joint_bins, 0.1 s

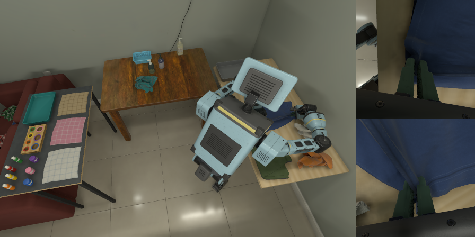R joints 114 45 -89 83 -87 65 -99, 634 -232 850, 22 31 -92, 65 66 38, 7. L joints 121 0 -94 121 88 -96 -13, 292 -30 868, 10 13 -99, 72 -69 -2, 7. Torso joints 362. Base. Camera -667 -213 2207, 37 41 -83, 70 -71 -4

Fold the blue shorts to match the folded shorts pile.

126 131 129 131 128 124 127 13 127 122 125 126 126 127 132 11 128 128 128 128
